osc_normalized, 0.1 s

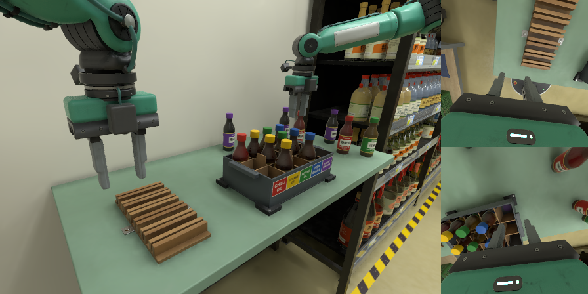R 522 -260 184, 0 1 -100, 0 -100 -1, 44. L 367 340 182, 0 0 -100, 8 -100 0, 44. Base. Camera 7 407 353, 77 -53 -35, -56 -83 2

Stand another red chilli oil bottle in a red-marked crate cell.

[0.081, -0.125, 0.000, 0.000, 0.000, 0.000, 0.20, 0.000, 0.000, 0.000, 0.000, 0.000, 0.000, 0.20, 0.000, 0.000, 0.000]
